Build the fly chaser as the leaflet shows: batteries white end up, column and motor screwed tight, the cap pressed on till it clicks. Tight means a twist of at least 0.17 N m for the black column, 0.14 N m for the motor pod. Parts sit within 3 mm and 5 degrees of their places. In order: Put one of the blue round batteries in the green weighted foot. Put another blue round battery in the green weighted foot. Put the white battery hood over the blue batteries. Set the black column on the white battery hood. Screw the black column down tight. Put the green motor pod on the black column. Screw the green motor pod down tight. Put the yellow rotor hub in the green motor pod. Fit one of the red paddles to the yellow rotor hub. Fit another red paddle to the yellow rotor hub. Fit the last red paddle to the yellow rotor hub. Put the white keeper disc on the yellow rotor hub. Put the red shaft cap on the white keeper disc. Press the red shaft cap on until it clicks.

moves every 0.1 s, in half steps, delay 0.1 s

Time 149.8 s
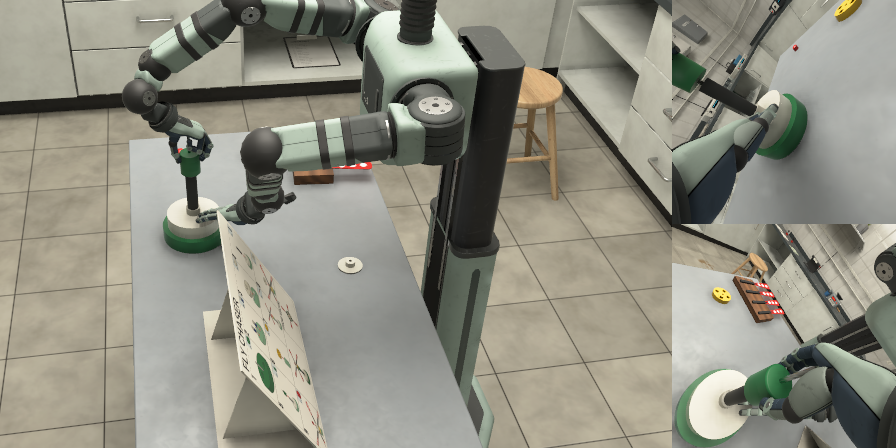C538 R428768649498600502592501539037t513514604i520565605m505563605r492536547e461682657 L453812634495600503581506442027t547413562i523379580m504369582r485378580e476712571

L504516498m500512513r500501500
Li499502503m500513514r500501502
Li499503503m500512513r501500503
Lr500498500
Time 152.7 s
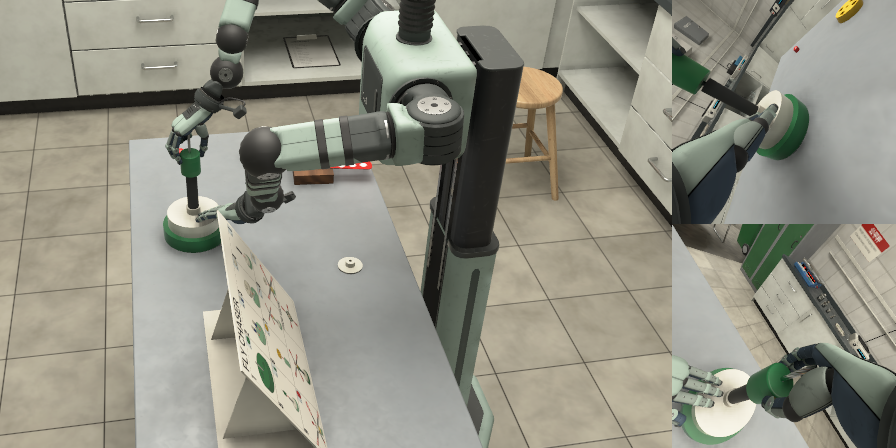C538 R429768652501600497406500465037t512517604i521567605m505566605r492536547e467664702 L453812635495600503581506442025t547413562i522380582m504370585r485379582e476712571

R514502495502584498500t503507499i498490499
R515502493502594498500 Li501500500
R513502491502602498500 Lm499521518r499500501
R509502491502610498500
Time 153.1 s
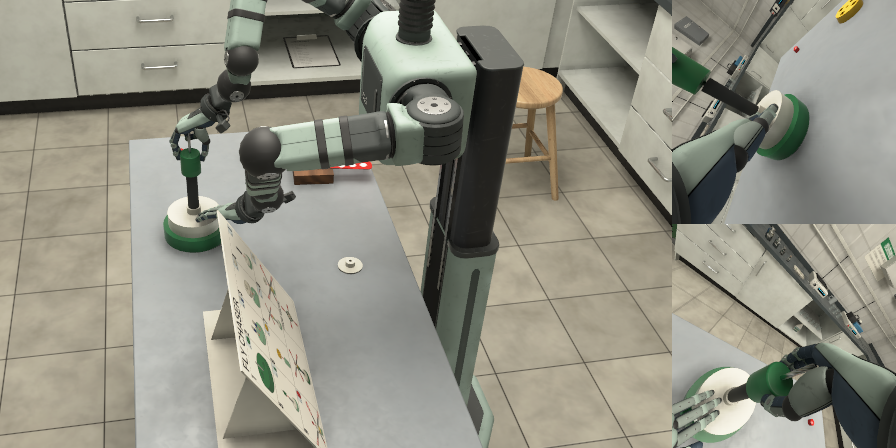C538 R429768652500600497404501526037t514518604i521568606m505566605r492536547e465662677 L453812635494600503581507442025t547413562i522380582m504371585r485379582e476712571

R507502489500612498500t500506499
R507502489500612500500i498488498 Lm498522518r500502502
R505502490502610498500e502544434 Lr500503503
R503502490500594498500e503540442
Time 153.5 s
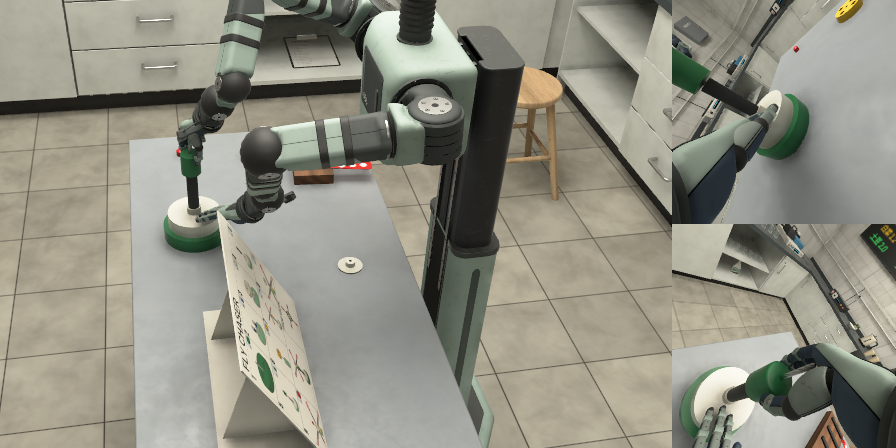C538 R430768651497600498451500587037t515518604i520568605m505565605r492536547e465669661 L453812635495600503581506442025t547413562i522380581m504370584r485378582e476712571

R503502490500570498500t497508499i499489499e506530456 Lm498522518r500501500
R503502492500542500500e505520470 Lr500499499
R503500492500518500500e504510482 Lm498522518
hold
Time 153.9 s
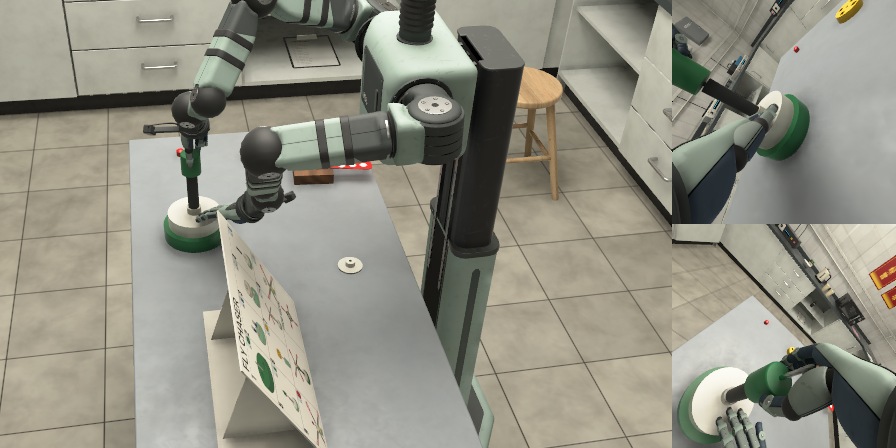C538 R430768650496600500502500600036t515516605i521567605m505564605r492536547e466675652 L453812635494600503581507442025t547413562i523380581m504371585r485379582e476712571

hold
R503502494498498498500
hold
Rt497508498
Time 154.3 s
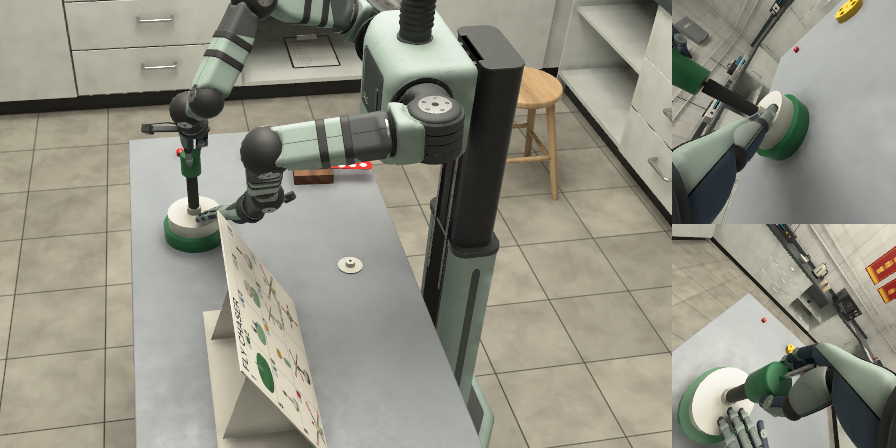C538 R430768650497600500505501600036t514517605i521567605m505564605r492536547e466675651 L453812635494600503581507442025t547413562i523380581m504371585r485378582e476712571

Lm499523518
Rt497507498i498490499m500494499
Rt499503500i499496500m500497500 Lm499523519
Rt500500501i500501500m500501500
Rt500499501
R503500494t500499500
Rt500498500i500499500m500500499
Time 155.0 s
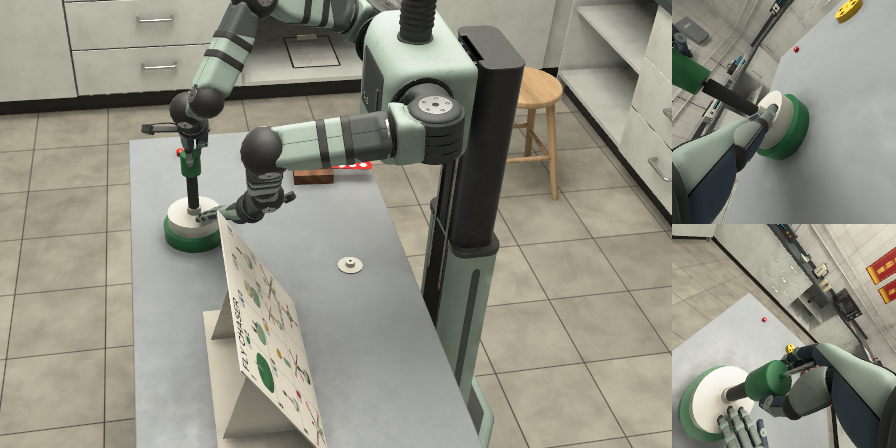C538 R430768650497600500504501600040t514516605i521570606m505566606r492536547e466675651 L453812635494600503581506442025t547413562i523380581m504371585r485378582e476712571

Rt500497500i499500500m500501500
Rt500493500i499504500m500505500r500499501
Rt499491500i499507500m500508500r500499504 Lm498524519
Ri499506500m500507500r500498505
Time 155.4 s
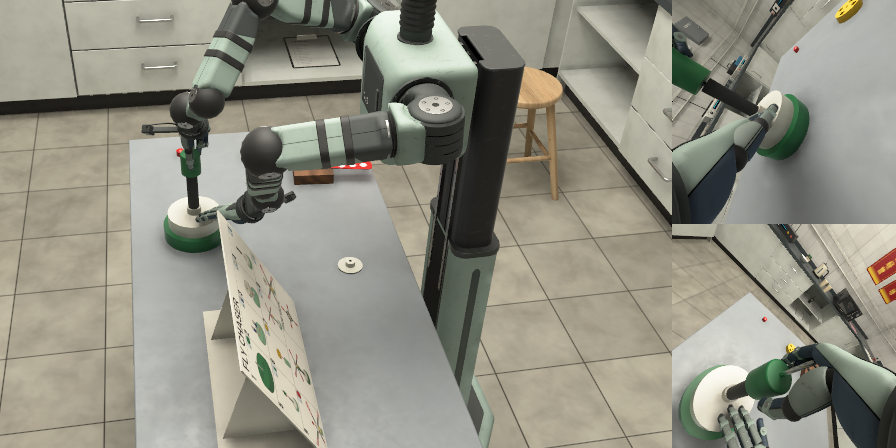C538 R430768649497600499504501600047t514511605i521573606m505569605r492535548e466675651 L453812635494600503581506442025t547413562i523380581m504370585r485378582e476712571

Ri499503500m500503500r500498505
Ri500498500r500499505
Ri500497500m500499500
Ri500496500 Lm498525519
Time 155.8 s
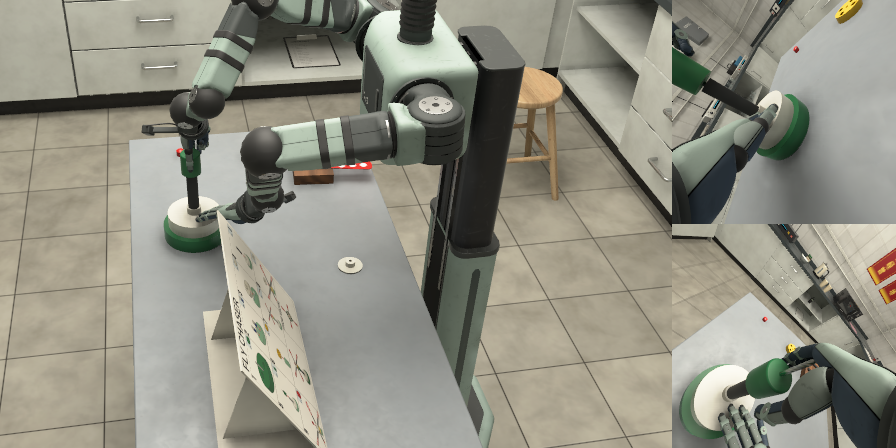C538 R430768649497600499504501600057t513506605i520576606m505574605r492533554e466675651 L453812635494600503581506442025t547413562i523380581m504371585r485378582e476712571

hold
R500502502
hold
R500502504500484500500
R499500506500464500500
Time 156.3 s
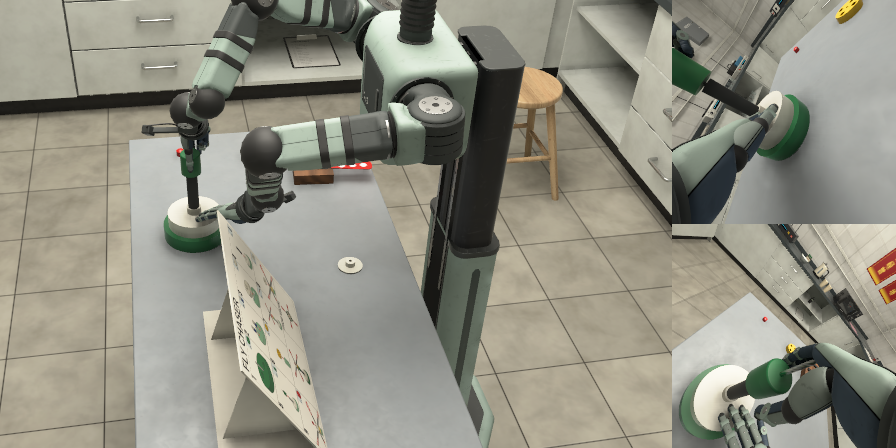C538 R430768649497600499503501600055t513506605i520573606m505574605r492533555e466675651 L453812635494600503581507442025t547413562i523380582m504371586r485378582e476712571

R499500508500436500500
R497500510500410500500
R495500510500394500500
R495500510498392500500
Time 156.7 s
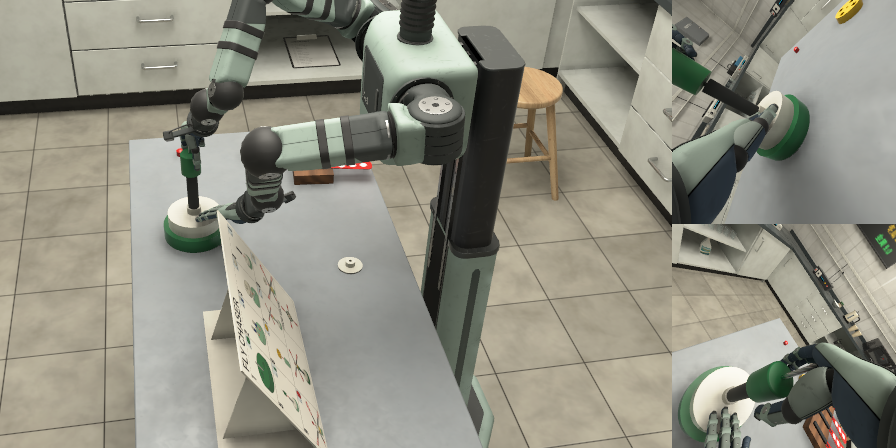C538 R430769651498600499453500588055t513506605i520573606m505574605r492533555e468668654 L453812635494600503581507442025t547413562i523380582m504371586r485378582e476712571

R493500509498392500500
R491500507498392500500
R491500505500398500500 Lm498524518
R494500503500404502500e495482596
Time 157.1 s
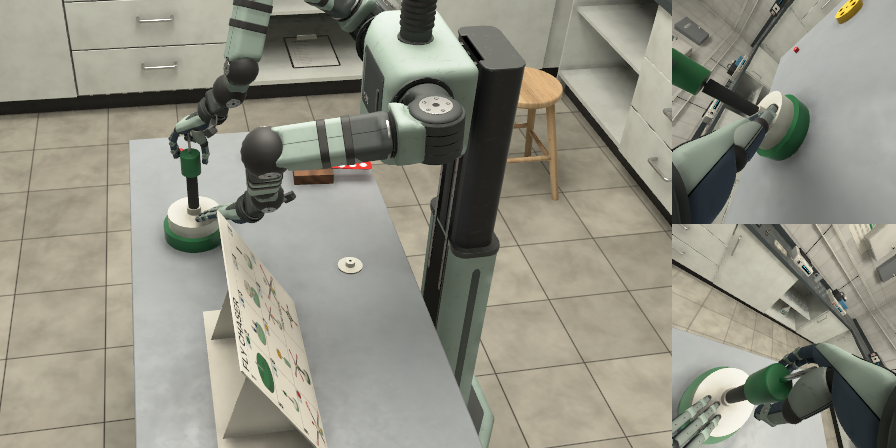C538 R428769652500600498404501529055t513506605i520573606m505574605r492533555e469660666 L453811635494600503581507442025t547413562i523380582m504371586r485378582e476712571

R494498503498410502500
R494498501498412500500
R492498499500412500500
R492500497500406500500
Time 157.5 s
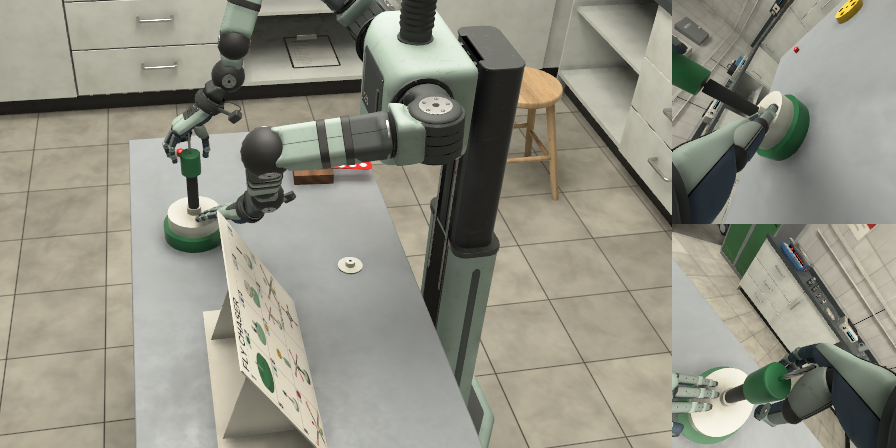C538 R428768652501600499406501466055t513506605i520573606m505574605r492533555e468658687 L453812635494600503581507442025t547413562i523380582m503371585r485378582e476712571

R495500493498396500500
R497500494498392502500
R496500496498388502500
R498500496500390500500
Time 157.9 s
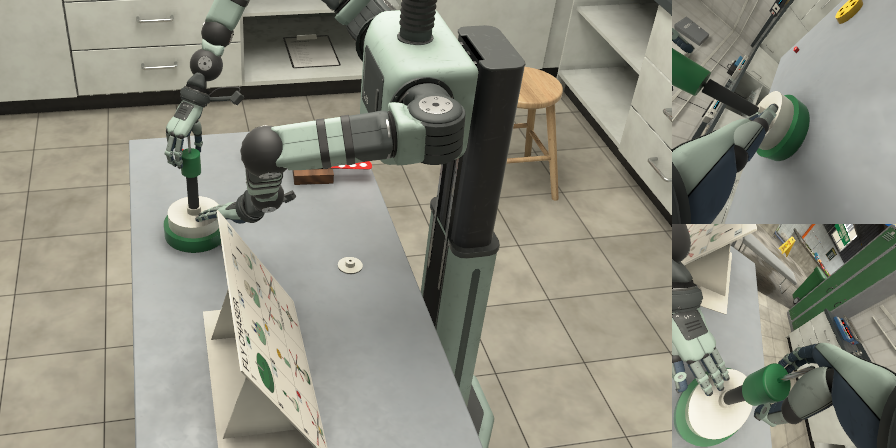C538 R427768651501600500453500411055t513506605i520573606m505574605r492533555e467663700 L453812635494600503581507442025t547413562i523380582m503371586r485378582e476712571

R499500494500390500500
R501502494500390502500
R503502494498392502500 Lm499523519
R505500494500392500500
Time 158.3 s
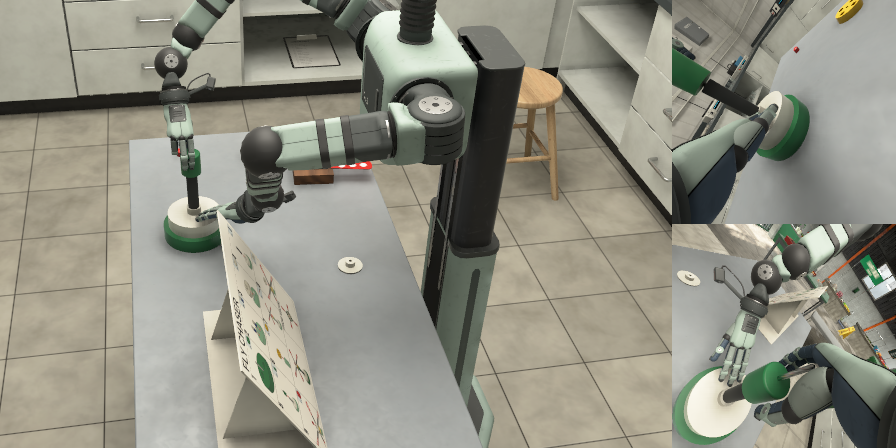C538 R426768650500600500531500405055t513506605i520573606m505574605r492533555e461670695 L453812635494600503581507442025t547413562i523380582m503371586r485378582e476712571

R506500497500390500500
R506502497500392500500
R506502499500392500500 Lm499524519
R508500501500392500500
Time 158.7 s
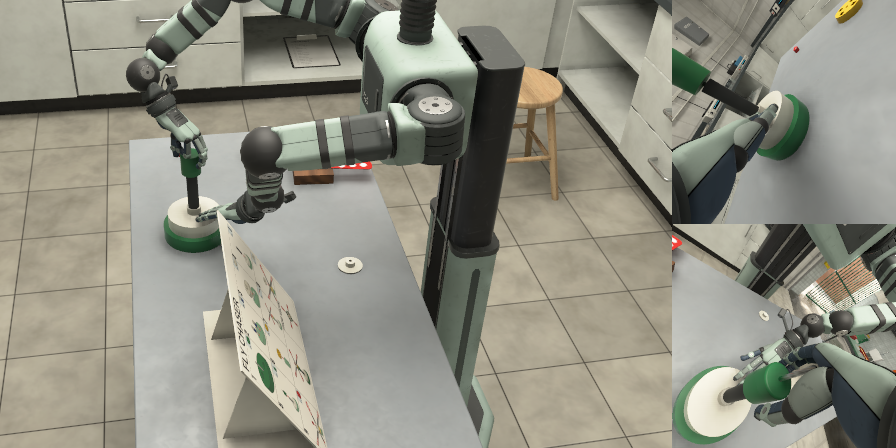C538 R427768649499600500589501455055t513506605i520573606m505574605r492533555e456680682 L453812635494600503581507442025t547413562i523380582m504371585r485378582e476712571

R508500501500392498500
R506500501500408498500
R504500500500432500500 Lm499524518
R502500502500460500500
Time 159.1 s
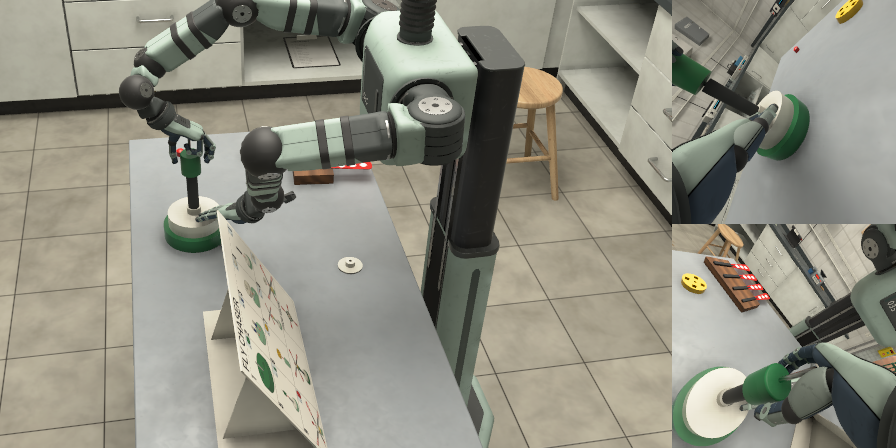C538 R429768649500600500597500524055t513506605i520573606m505574605r492533555e457686666 L453812635494600503581507442025t547413562i523380582m504371585r485378582e476712571

R502500502500484500500 Lm498523518
Lm498524518
R500500502500500500500
hold
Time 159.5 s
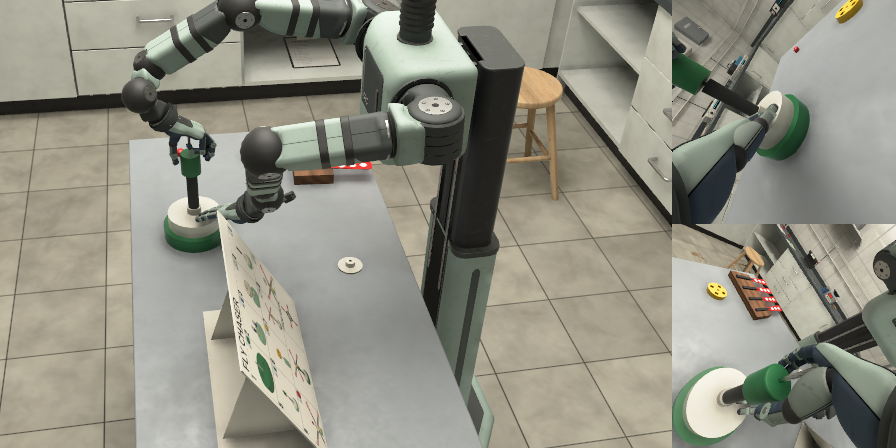C538 R429768650500600500593500536055t513506605i520573606m505574605r492533555e458686661 L453812635494600503581507442025t547413562i523380582m504371585r485378582e476712571

hold
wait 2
R500502500
hold
Lm498524519
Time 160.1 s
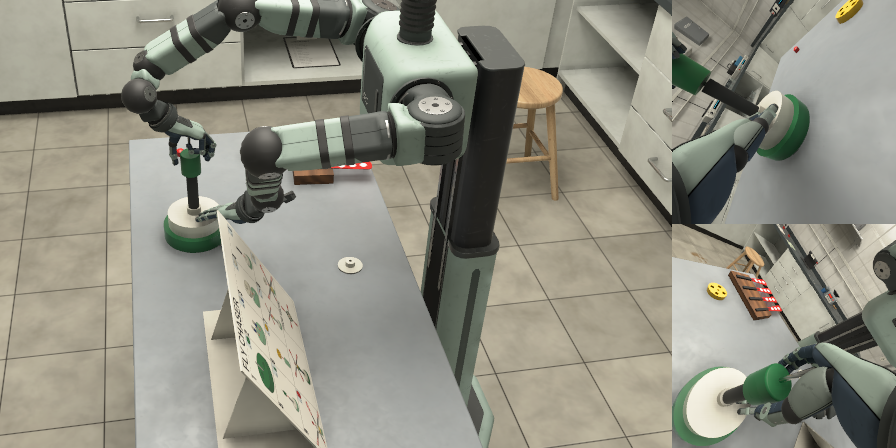C538 R429768650500600500593500536055t513506605i520573606m505574605r492533555e458686661 L453812635494600503581507442025t547413562i523380582m504371585r485378582e476712571

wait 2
Ri500499500m500498500
Rt500503500i500496500m500495500
Rm500495500
Ri500496500m500495500
Rt500502500i500496500m500495500
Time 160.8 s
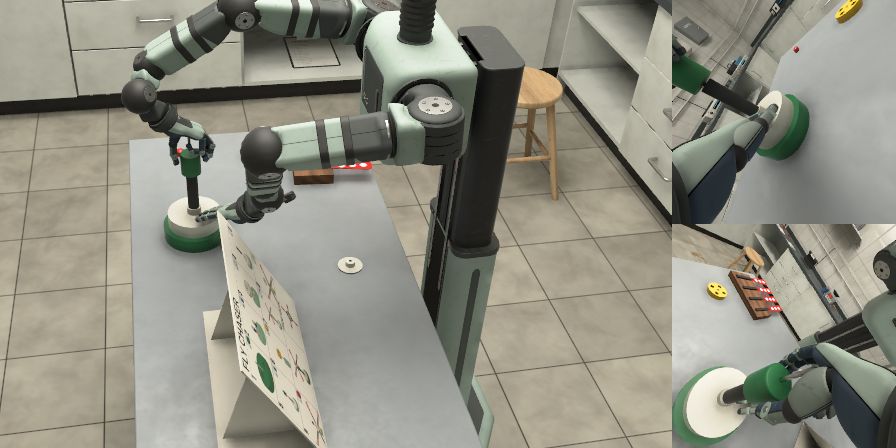C538 R429769649500600500593500536049t513508605i520570606m505569605r492533555e458686661 L453812635494600503581506442025t547413562i523380582m504371585r485378582e476712571

Rt500503500i500496500m500495500
Ri500495500m500495500
Rt499503500i500495500m500495500
Rt499503500i500499500m500495500
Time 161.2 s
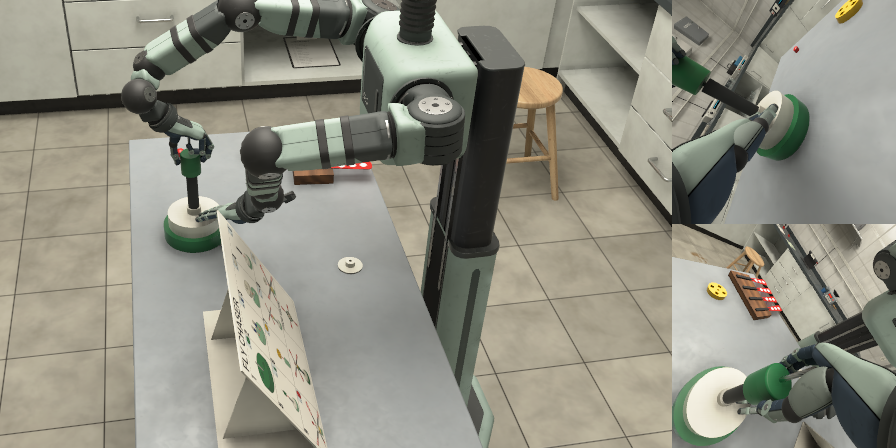C538 R429769649500600500593500536042t513510605i520566606m505563605r492533555e458686661 L453812635494600503581506442025t547413562i523380582m504371585r485378582e476712571

Rt500504500m500495500
Rt500504500m500500499
Rt500502499i500497499m500498499
Rt500506499i500495499m500496498r500500499
Rt501510498i499493499m500493498r500500497 Lm498525520
R500500500500506500500t501508499
R498500500500526500500t501507499i499495499m500495499
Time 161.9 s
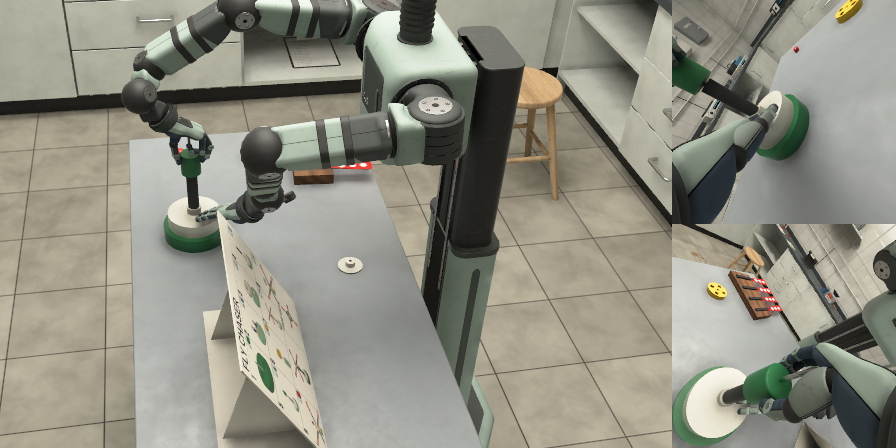C538 R429769649500600500593500536038t512513605i520565605m505562605r492534555e458686661 L453812635494600503581506442025t547413562i523380582m504371585r485378582e476712571

R498500500500550500500r500500498
R496500502500580500500r500500498
R496500502500598500500t500507499i500495500r500500498
R496500502500608500500 Lm499525519
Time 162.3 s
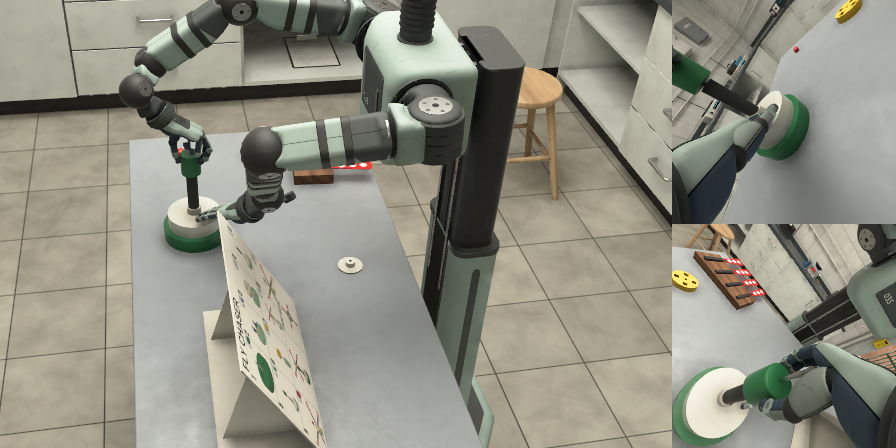C538 R429769649500600500600500503037t513513604i520564605m505561605r492534551e456685670 L453812635494600503581507442025t547413562i523380582m503371585r485378582e476712571

R496500504500610500500t501509499m500495499r500500498
R496500504500610500500t501510499i499494499m500494499
R495500506500610500500t502511499r500501498
R497500506500610500500m500493498
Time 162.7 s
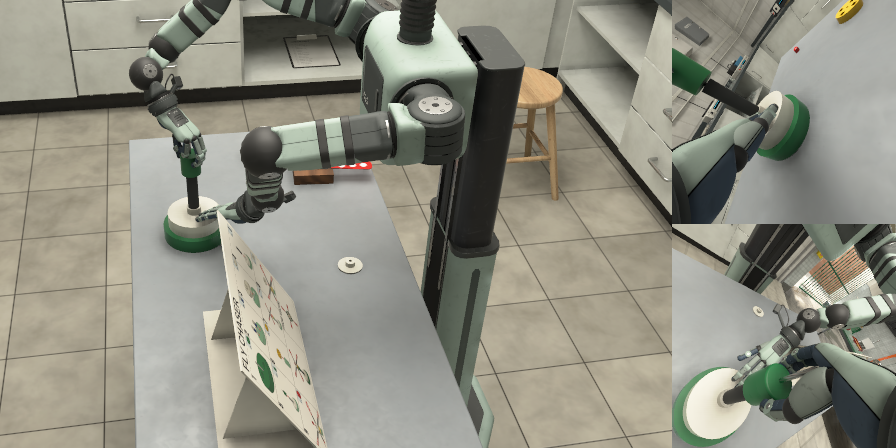C538 R428769650500600500573500432037t512513604i520564605m505561605r492534549e457678685 L453811635494600503581507442025t547413562i523380582m504371586r485378582e476712571

R499500506500610500500r500501499
R499500506502608498500r500501499
R499500506502610498500e528462541
R501500506502610500500
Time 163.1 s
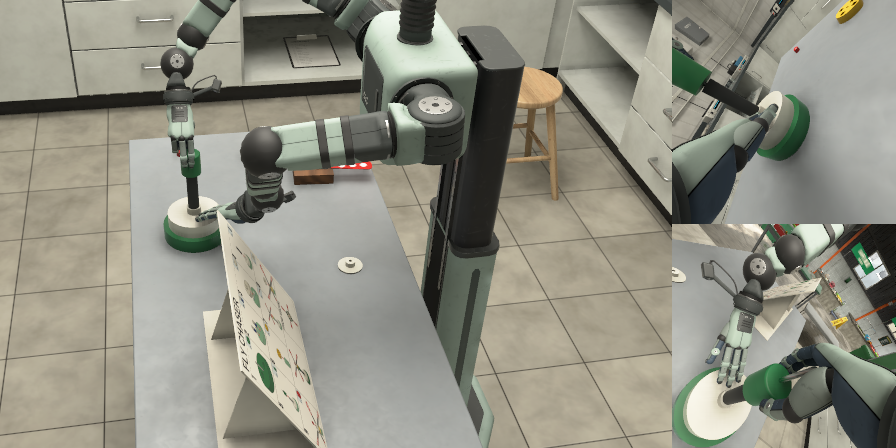C538 R427769651500600500503500400036t512513605i520564605m506561605r492535548e463668696 L453811635494600503581507442025t547413562i523380582m504371586r485378582e476712571

R503500508502610500500
R503502506502610500500
R503502506502606500500
R506502505502598500500e504480432
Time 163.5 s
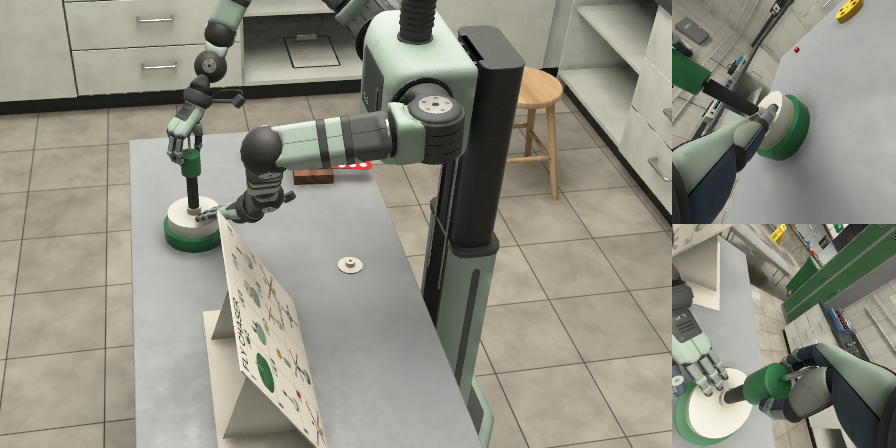C538 R427769652501600500431500428036t513514605i520564605m506561605r492535547e467661697 L453811635494600503581507442025t547413562i523380582m504371586r485378582e476712571

R506502505502592500500
R506502505502588500500
R506502505502588500500
R506502503502592498500
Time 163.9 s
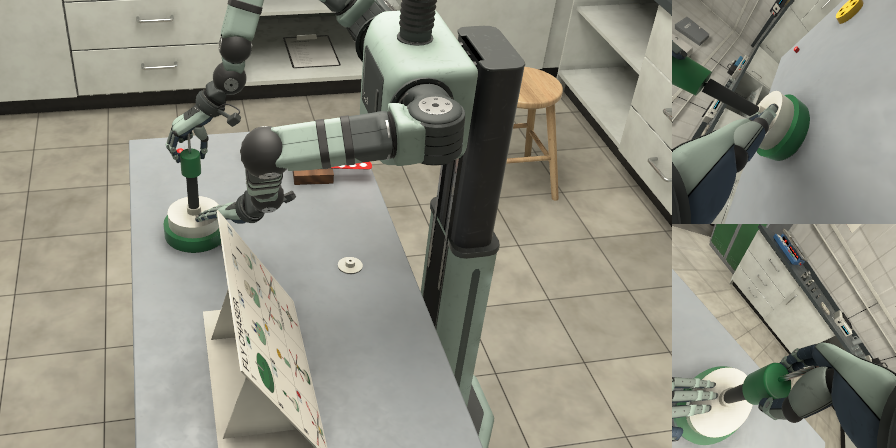C538 R428769652500600499401500487036t513514605i520564605m506561605r492535547e468657680 L453812635494600503581507442025t547413562i523380582m504371586r485378582e476712571

R506502503502600498500 Lm498524518
R506502503502606500500
R504502500502610500500
R504502500502612500500
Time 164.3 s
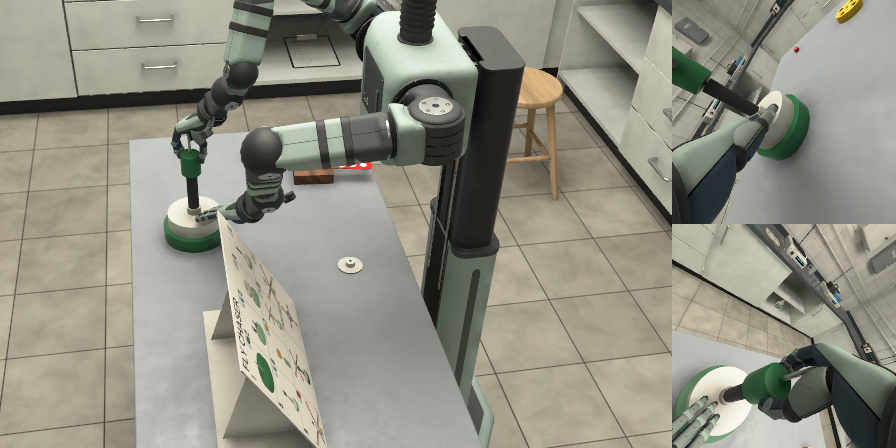C538 R429769653500600500416500554036t513513605i520564605m506560605r492535547e470661661 L453812635494600503581507442025t547413562i523380582m504371585r485378582e476712571

R502502498502610500500m499496499r500501499
R500502498502602500500
R500502500500582500500
R500502502500556500500
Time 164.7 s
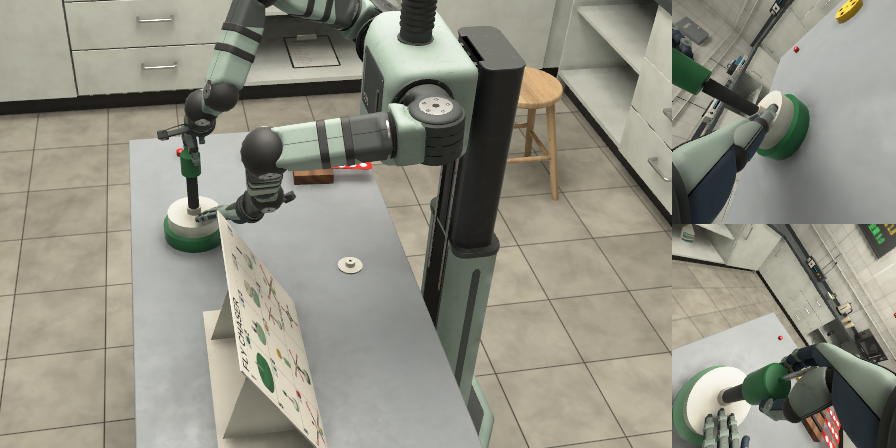C538 R430769652500600500470500595035t512513605i520563605m505559605r492536547e467671652 L453812635494600503581506442025t547413562i523380582m504371585r485378582e476712571

R500500502500528498500
Lm498525519
R498502504500500500500
hold
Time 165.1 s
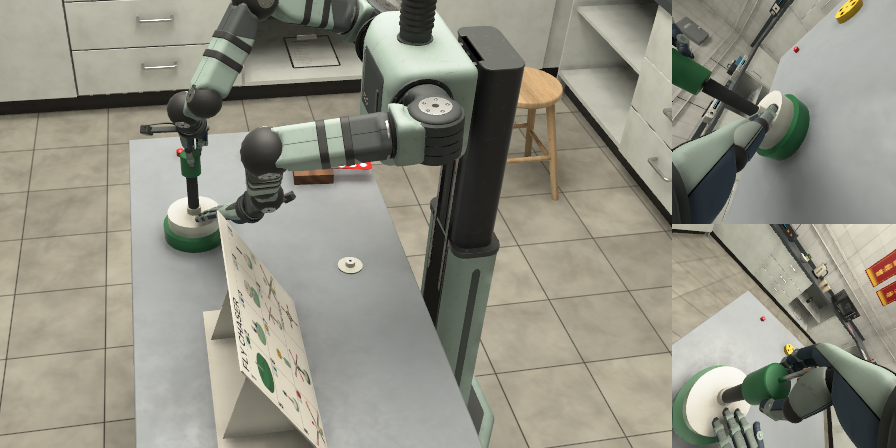C538 R430769651500600500504500600035t512513605i520563605m505559605r492536546e466675651 L453812635494600503581507442025t547413562i523380582m504371585r485378582e476712571

hold
Rt502507499i500497499m500498499
R500500504t500502500i500499500m500499500
Rt500499500i500501500m500501500
hold
Ri500501500m500502500
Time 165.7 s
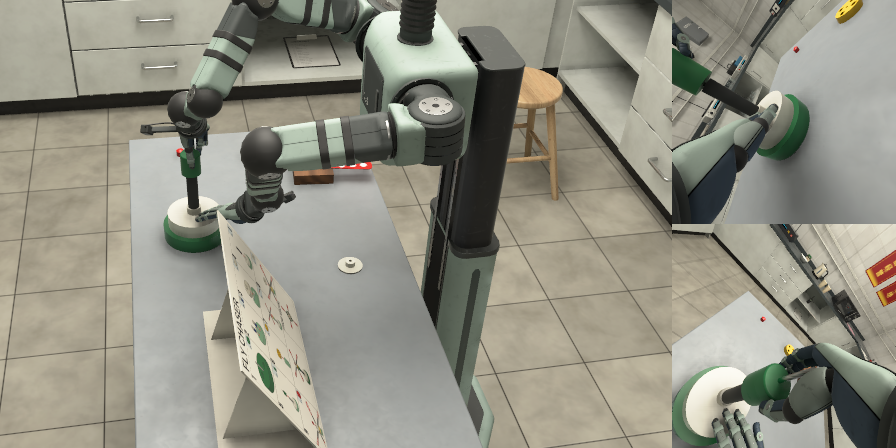C538 R430769652500600500504500600038t511511605i520564605m505559605r492536546e466675651 L453812635494600503581506442025t547413562i523380582m504371585r485378582e476712571

Rt500499500i500502500m500502500
Rt500497500i500504500m500504500
Rt501493500i500508500m500510500r500499503
Rt501492499i500508500m500511500r500498505
Rt501496500r500498506 Lm498525520
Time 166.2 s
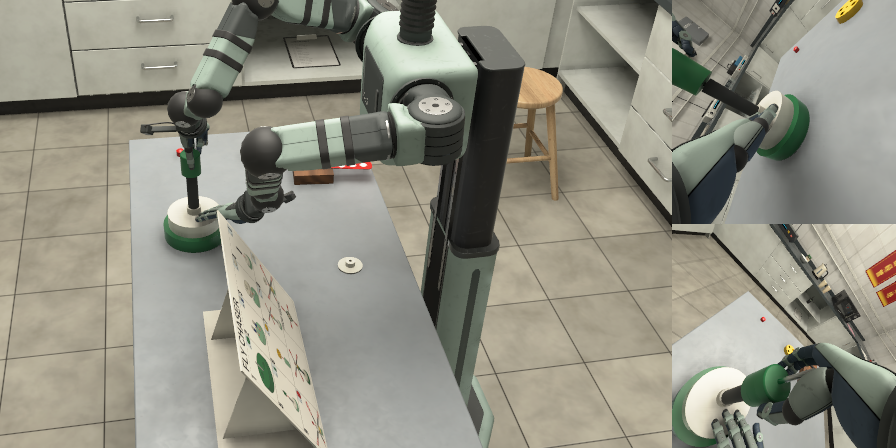C538 R430769652500600500504500600049t511507605i520570605m505567605r492536548e466675651 L453812635494600503581507442025t547413562i523380582m504371585r485378582e476712571

Rt501500500r500499505
Rm501502500r500500504
Rr500500503
Lm498525519
